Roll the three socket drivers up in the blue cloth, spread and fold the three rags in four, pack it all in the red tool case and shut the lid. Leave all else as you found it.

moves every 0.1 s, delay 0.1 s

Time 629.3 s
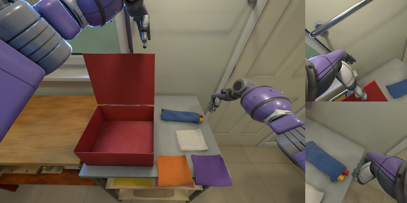C542 R583626373480596480497520598000t514539624i521548625m504549625r487551621e591569286 L490537390511599499493500400096t515512623i521394624m504394626r488393622e443517309 E500542

R486500499 B500485501
R487500498 B500485501
R486500498 B500485501
R488500499500501500500 B501487501
R490500500 B501489501
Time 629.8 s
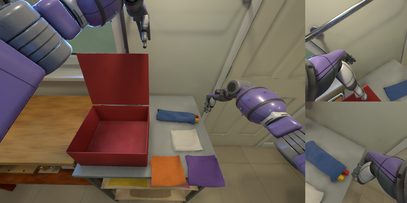C542 R576626373480596480497520598000t514539624i521549625m504549625r487551621e591571285 L490537390511599499493500400096t515512623i521394624m504394626r488393622e443517309 E500542

R491500500 B500491501
R493500500i500501500 B500494501
B500496500
hold
hold
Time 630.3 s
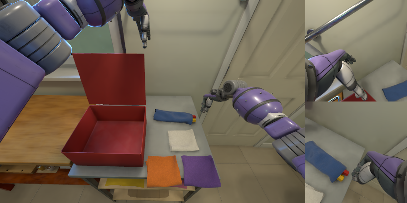C542 R572626373480596480497520598000t514539624i521548625m504549625r487551621e590572285 L490537390511599499493500400096t515512623i521394624m504394626r488393622e443517309 E500542

hold
hold
hold
hold
hold
Ri501502500
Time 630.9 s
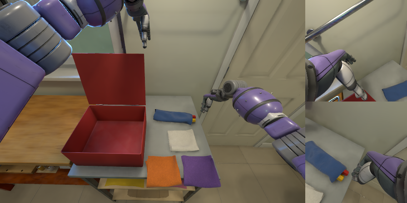C542 R572627373480596480497520598000t514539624i521548625m504549625r487551621e591572285 L490537390511599499493500400096t515512623i521394624m504394626r488393622e443517309 E500542

L501500500
L512503496500501500500
Ri500502500 L528507490500502499500
Ri500502500 L539512486500503499500
Ri500502500 L544516485500503499500
L539519487500503499500
